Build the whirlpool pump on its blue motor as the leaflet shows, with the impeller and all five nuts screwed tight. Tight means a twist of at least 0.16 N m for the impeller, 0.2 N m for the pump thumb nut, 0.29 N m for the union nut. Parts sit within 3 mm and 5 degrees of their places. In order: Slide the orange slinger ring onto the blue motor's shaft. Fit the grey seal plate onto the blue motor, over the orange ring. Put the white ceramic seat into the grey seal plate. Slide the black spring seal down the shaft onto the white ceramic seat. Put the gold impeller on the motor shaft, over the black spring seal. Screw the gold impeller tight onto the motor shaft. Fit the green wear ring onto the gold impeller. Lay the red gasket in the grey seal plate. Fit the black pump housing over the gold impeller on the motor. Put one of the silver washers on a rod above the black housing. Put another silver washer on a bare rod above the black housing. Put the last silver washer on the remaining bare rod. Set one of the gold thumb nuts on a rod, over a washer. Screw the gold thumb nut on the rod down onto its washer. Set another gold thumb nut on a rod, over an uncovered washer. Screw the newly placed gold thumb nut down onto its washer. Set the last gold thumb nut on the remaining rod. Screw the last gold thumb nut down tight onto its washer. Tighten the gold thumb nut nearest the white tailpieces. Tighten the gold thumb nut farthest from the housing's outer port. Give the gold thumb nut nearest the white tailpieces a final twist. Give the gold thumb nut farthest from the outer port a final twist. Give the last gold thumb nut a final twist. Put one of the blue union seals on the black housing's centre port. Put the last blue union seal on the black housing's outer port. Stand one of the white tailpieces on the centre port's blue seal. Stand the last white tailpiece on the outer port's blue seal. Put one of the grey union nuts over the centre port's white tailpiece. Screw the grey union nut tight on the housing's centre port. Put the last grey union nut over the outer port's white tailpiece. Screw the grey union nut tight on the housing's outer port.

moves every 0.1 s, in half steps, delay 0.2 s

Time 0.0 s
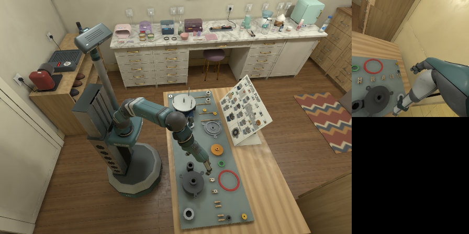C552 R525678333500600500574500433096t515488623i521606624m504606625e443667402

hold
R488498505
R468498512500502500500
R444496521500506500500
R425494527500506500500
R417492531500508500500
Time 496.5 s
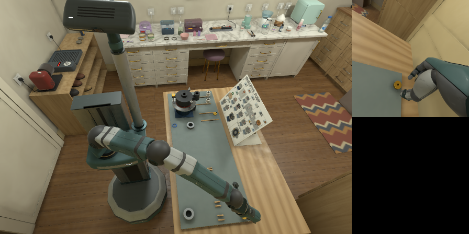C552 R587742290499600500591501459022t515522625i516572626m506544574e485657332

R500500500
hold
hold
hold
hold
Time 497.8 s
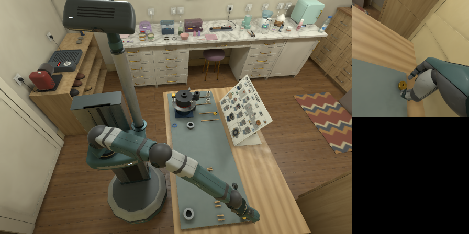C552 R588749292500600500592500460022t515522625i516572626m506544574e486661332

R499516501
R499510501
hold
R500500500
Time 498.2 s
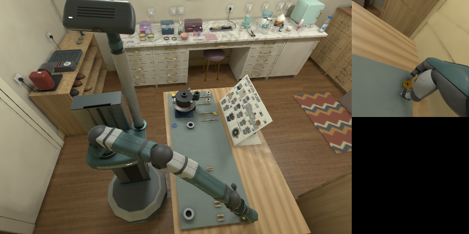C552 R588752292500600500592500460022t515522625i516572626m506544574e487664332

hold
Rt500507500i499493500
hold
Ri500493500
Rt500506499i501492499
Rt500500499i501492499
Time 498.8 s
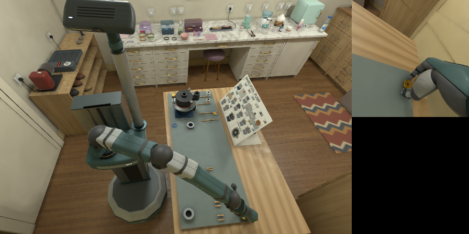C552 R589753292500600500592500460015t515526625i515568626m506544574e487664332

Rt500503499i500494498
Rt500508498i501490497m500500498
Rt501515496i502487496m500500497
Rt501516496
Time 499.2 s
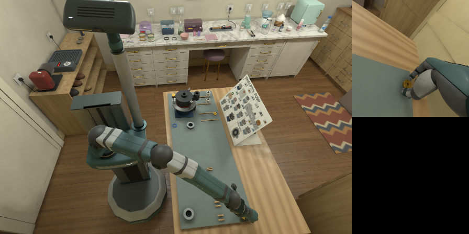C552 R589753292500600500592500460013t515526624i515564626m506544574e487664332

Rm500500497
Rm500500497
Rt501514496i502487496m500500497
Rm500500497
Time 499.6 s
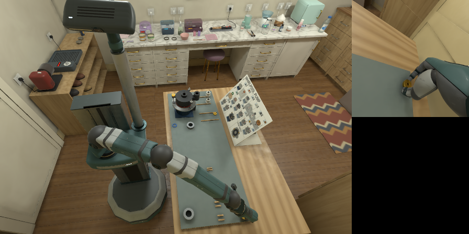C552 R588753292500600500592500460011t515528624i515564625m506544572e487664332

R500496500
R500474500t501513497m500500497
R497450505
R484434527500496500500m500500497
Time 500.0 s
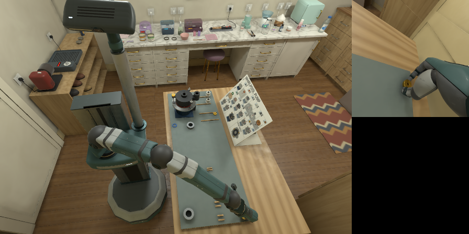C552 R588753292500600500592500460010t515529624i515564626m506544567e487664332

R473426551500494500500
R466424565500492500500m500501498
R462428569500492500500
R462432571501492501500
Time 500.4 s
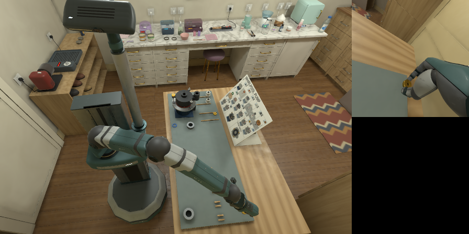C552 R586740298500600500593500462011t515528624i515564626m506544564e483649336

R462432571501492501500
R462432574501490501500
R462432574501490501500
R462432574501490501500
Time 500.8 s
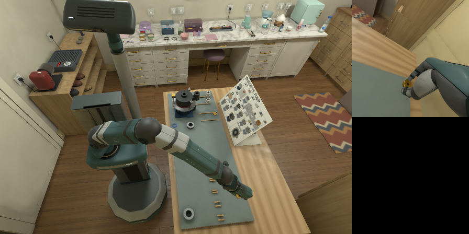C552 R577725313501600500595499468011t515528624i515564626m506545563e475629343

R463432573501490501500
R462430574501490501500
R462430574501488501500
R462432574500488503500
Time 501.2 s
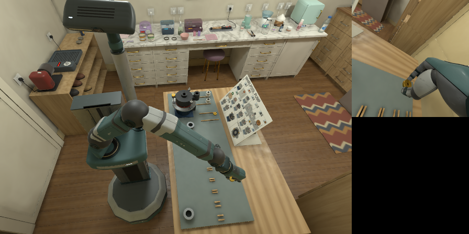C552 R569710328501600500597499475011t515528624i515564626m506545563e464615351

R463432576501488501500
R463432576501488501500
R462432574501488501500
R463432573501488501500
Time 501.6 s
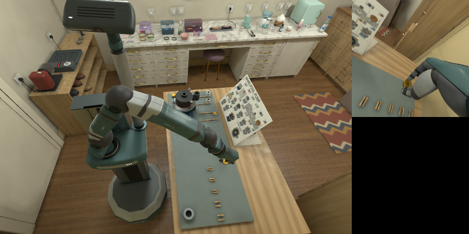C552 R561697342501600500598499482011t515528624i515564626m506545563e452605358

R466436570501488501500
R473450556501490501500
R481464541501492501500
R492482524t502514496m500500499
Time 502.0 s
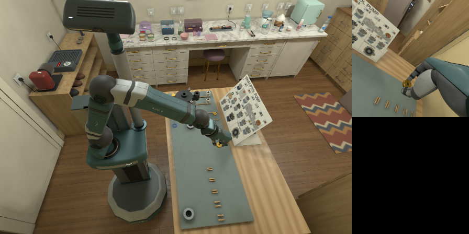C552 R552681359501600500600499492011t515528624i515564626m506545563e440599363

R498494510500498500500
hold
hold
B500500502
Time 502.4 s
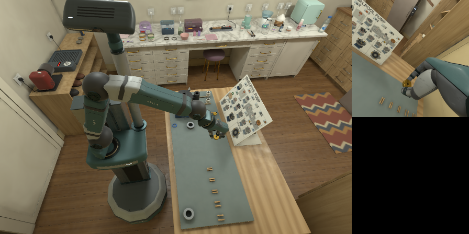C552 R550676364500600500600500496011t516529624i515564626m506545563e436598365

B500500511
B500500526
B500500537
B500500534
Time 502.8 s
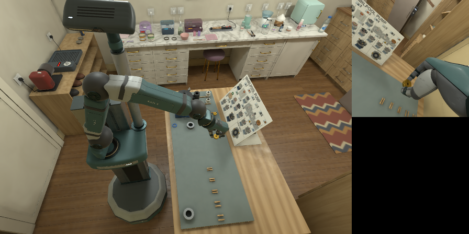C552 R550676366500600500600500497011t516529624i515564626m506545562e436598365

B500500519
B497500505
B489500499
B480500499
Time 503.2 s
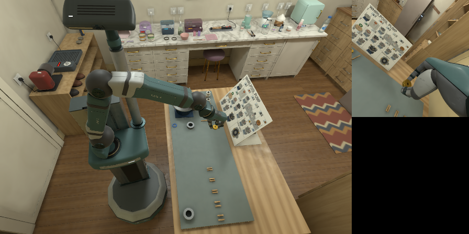C552 R551676379500600500600500506011t516529624i515564626m506545562e437598368

B471500499
R499498501 B462500499
B454500499
B448500499
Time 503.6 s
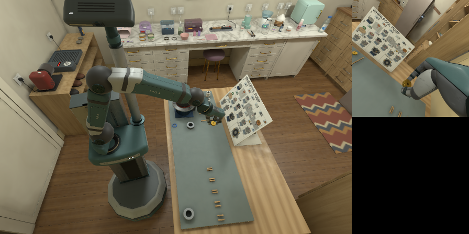C552 R549676385500600500600500506011t516529624i515564626m506545562e435598375

B443500499
Rt500513496 B437500499
B434500499
B432500500
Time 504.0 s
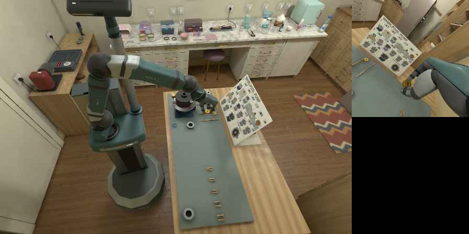C552 R543676407500600500600500506011t516529624i515564626m506545562e429598397

B432500500
B432500499
B433500499
B435500499
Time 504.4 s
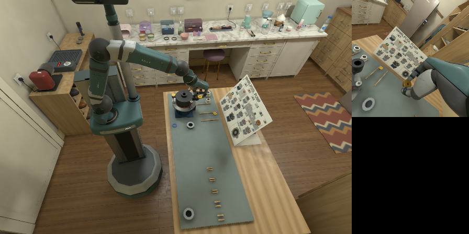C552 R535676436500600500600500506011t516529624i515564626m506545562e422598425

B440500500
B446500500
B451500500
B458500499
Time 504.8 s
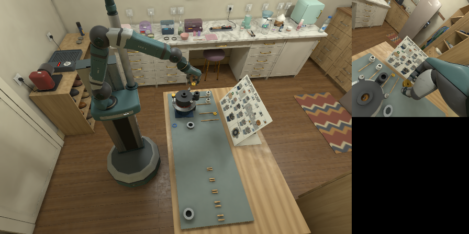C552 R528676463500600500600500506011t516529624i515564626m506545562e415598452

B466500499
B475500500
B484500500
hold
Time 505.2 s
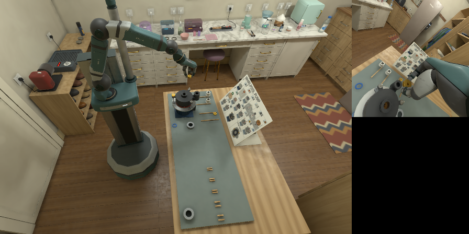C552 R523676481500600500600500506011t516529624i515564626m506545562e410598470

B499500490
R500500497 B501500473
R499500499 B500500458
B500500452
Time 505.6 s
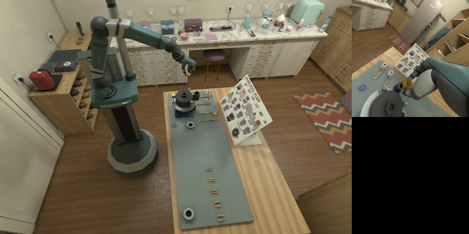C552 R522676483500600500600500505011t516529624i515564626m506545562e409598474

B500500457
B500500473
hold
R500498503t499513496
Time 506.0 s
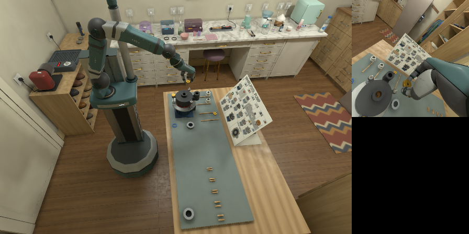C552 R520676466500600500600500493011t516529624i515564626m506545562e406598470

hold
hold
hold
R500500500
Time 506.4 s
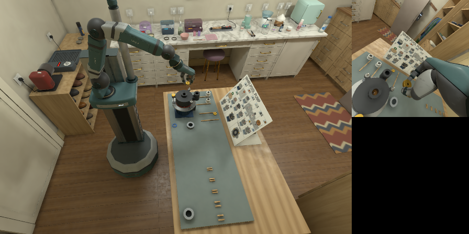C552 R520676462500600500599500490011t515529624i515564626m506545562e406598470

hold
R500500500
hold
hold
R503514519500496500500
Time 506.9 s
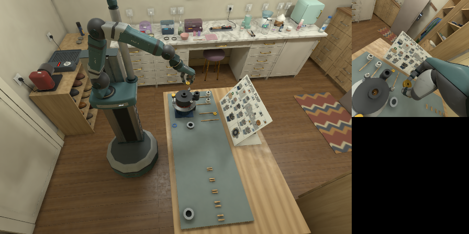C552 R520676462500600500599500490011t515529624i515564626m506545562e406598470

R508530539500492500500
R514544557500488500500
R516554572500486500500
R517562579500484500500
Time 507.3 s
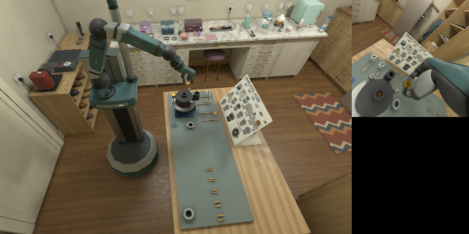C552 R521680468500600500600500494011t515529624i515564626m506545562e408598471

R515566580500484500500
R514566573501486499500t502513497
R512562562501490499500
R506552537501494499500
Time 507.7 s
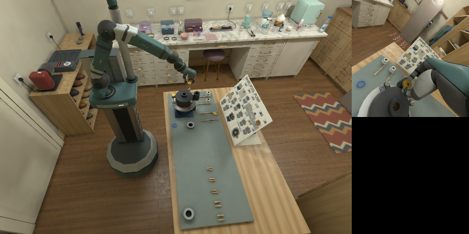C552 R525694484500600499600500506011t515529624i515564626m506545562e416602474

R502538514
R498518504
R499504501
hold
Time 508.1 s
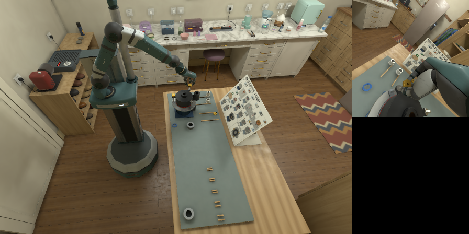C552 R526704490500600500600500509011t516529624i515564626m506545562e423605477

hold
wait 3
R499504501
R497510500
R497508500
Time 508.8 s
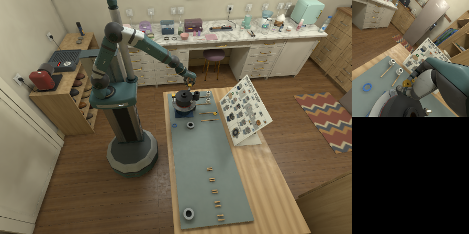C552 R526705490501600500600499509011t516529624i515564626m506545562e423605477

hold
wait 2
R503500500
hold
hold
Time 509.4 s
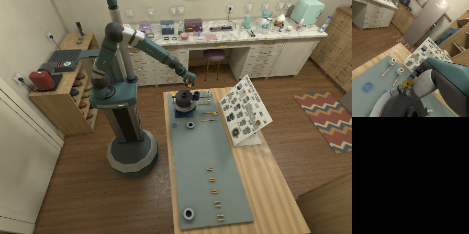C552 R526706490501600500600499509011t516529624i515564626m506545562e423606477

hold
R497498500
hold
hold
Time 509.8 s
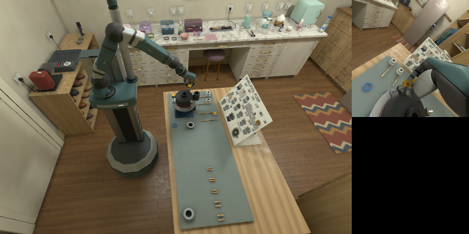C552 R526706490501600500600499509011t516529624i515564626m506545562e424606477

hold
R499502499
R499506499
R500510500
R500510500
R500510500
